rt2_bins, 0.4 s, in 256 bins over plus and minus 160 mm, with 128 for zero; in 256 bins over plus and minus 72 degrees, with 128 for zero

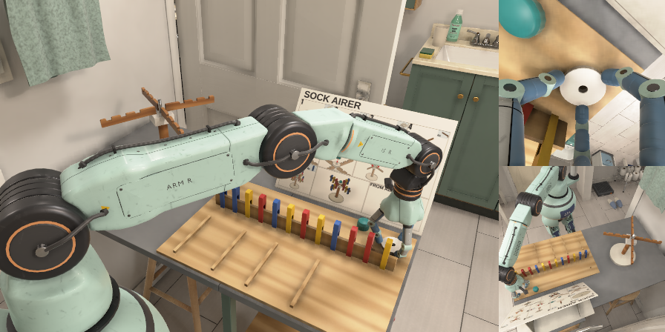R 353 -603 844, 0 0 -100, -32 -95 0, 49, tips 0 -31 146, 29 17 146, -29 17 146. Base. Camera -402 -337 1540, 83 10 -55, 12 -99 0

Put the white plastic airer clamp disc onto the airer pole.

0 145 167 162 128 128 130 193 128 128 128 128 128 128 128 128 128 128 128 128
